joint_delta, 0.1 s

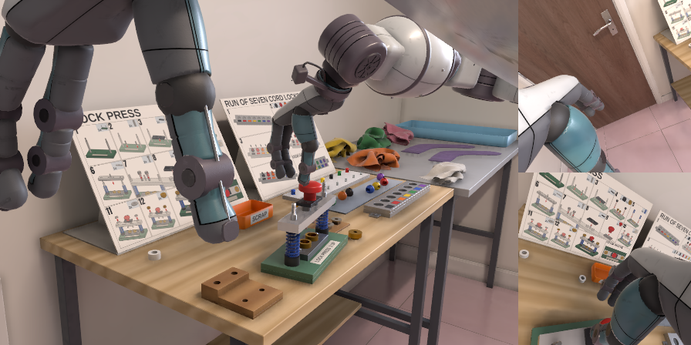R joints 137 46 -89 117 63 -101 98, 740 -165 175, 0 0 -100, 85 -52 0, 38, tips 22 27 153, 33 85 154, 9 86 155. L joints 133 85 -64 123 86 -88 37, 598 428 307, 0 0 -100, -100 0 0, 119, tips 22 14 152, 30 -130 154, 6 -130 154. Torso joints 267. Base. Camera 396 625 387, 45 -86 -24, -88 -47 2

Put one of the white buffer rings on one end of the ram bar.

R497452490432491520483496t499504501i500502501m500499500 L498501498501499503500500 T502 B500500500
